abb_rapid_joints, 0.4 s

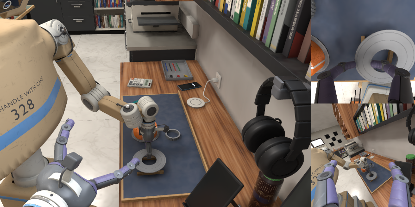R joints 47 78 -36 111 -24 51 -169, 378 -229 510, 16 98 -7, 90 -17 -39, 126, tips 0 -74 146, 0 74 147. L joints 23 5 -32 81 65 -107 71, 388 231 60, 0 0 -100, 28 -96 0, 32, tips 0 25 130, 0 -23 131. Torso joints 574. Base. Camera 532 -587 850, -12 83 -54, 99 15 1
T_ROB_R: MoveAbsJ [46.6,77.9,-36.1,111.0,-24.2,50.5,-168.5], vmax, fine, tool0;
T_ROB_R: g_MoveTo 126.1;
T_ROB_R: Set_thumb [0.0,-74.4,146.1];
T_ROB_R: Set_index [0.0,73.6,146.7];
T_ROB_L: MoveAbsJ [22.7,4.9,-32.0,80.8,64.7,-107.4,71.2], vmax, fine, tool0;
T_ROB_L: g_MoveTo 31.5;
T_ROB_L: Set_thumb [0.0,24.8,130.5];
T_ROB_L: Set_index [0.0,-23.3,130.7];
Set_torso [573.5];
Set_base [0.0,0.0,0.0];

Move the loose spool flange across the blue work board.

T_ROB_R: MoveAbsJ [46.5,77.9,-36.1,111.1,-24.1,50.5,-168.5], vmax, fine, tool0;
T_ROB_L: MoveAbsJ [21.1,0.6,-26.2,76.5,63.8,-100.9,67.4], vmax, fine, tool0;
T_ROB_L: g_MoveTo 16.4;
T_ROB_L: Set_thumb [0.0,13.7,124.5];
T_ROB_L: Set_index [0.0,-7.2,122.6];
